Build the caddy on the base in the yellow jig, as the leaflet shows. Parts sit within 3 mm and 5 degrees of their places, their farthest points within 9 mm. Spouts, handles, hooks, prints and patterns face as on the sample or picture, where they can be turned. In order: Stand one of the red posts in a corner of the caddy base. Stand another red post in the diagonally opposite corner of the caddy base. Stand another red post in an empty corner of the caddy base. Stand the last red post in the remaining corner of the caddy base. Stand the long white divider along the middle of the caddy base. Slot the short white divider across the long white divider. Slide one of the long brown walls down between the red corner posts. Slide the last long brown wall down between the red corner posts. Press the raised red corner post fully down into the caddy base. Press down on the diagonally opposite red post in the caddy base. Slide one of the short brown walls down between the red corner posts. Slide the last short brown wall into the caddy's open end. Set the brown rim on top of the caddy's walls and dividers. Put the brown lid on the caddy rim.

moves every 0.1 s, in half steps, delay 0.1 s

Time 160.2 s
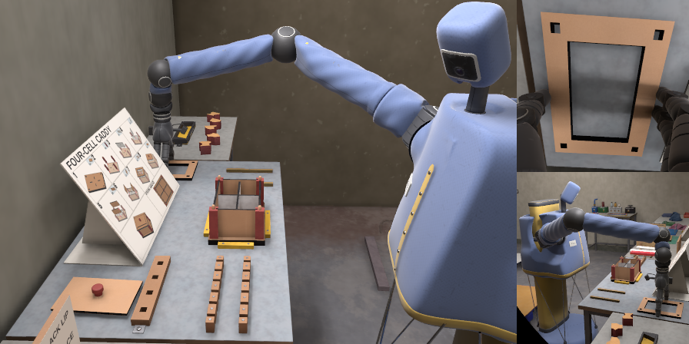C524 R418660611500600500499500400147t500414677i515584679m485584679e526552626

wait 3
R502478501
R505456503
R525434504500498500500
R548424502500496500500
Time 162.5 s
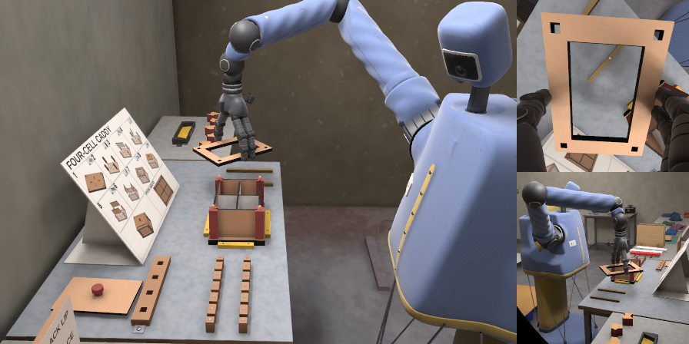C524 R482625576499600501565501424147t500414677i515584679m485584679e569520640

R516494380498448499500e455476451
R515494382498448499500e455478448
R515494382498448499500e455478443
R514496384498448499500e452484444
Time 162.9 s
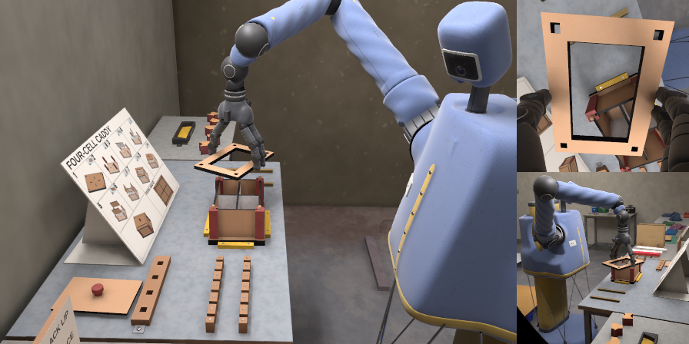C524 R485625552500600501589501454147t500414677i515584679m485584679e560513629

R515496382498448499500e444496447
R512500387498452499500e446498448
R508510417497464501500e459500461
R506516449497478501500
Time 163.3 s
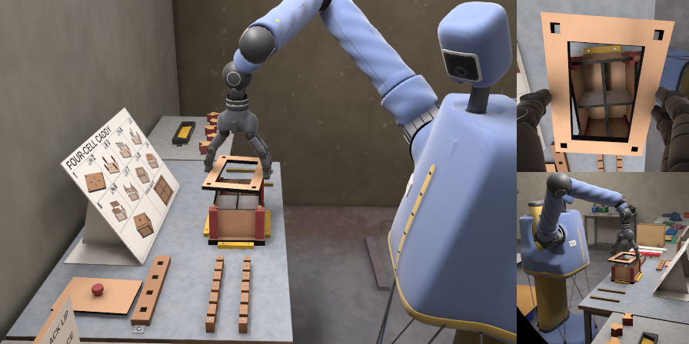C524 R488625528500600501599500489147t500414677i515584679m485584679e549510615

R505510478498490499500
R503504490498496499500
hold
R502498496
